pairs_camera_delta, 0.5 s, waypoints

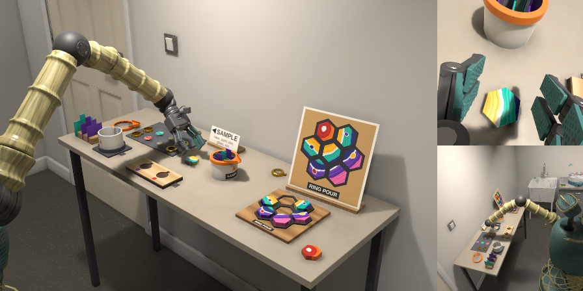R -102 5 1935, 51 83 -20, -73 31 -61, 68. Base. Camera 910, -2 -90 -43

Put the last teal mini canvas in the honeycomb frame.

position x=-1 y=+32 z=+14 | base forward=+0 left=+0 turn_left=+0.0
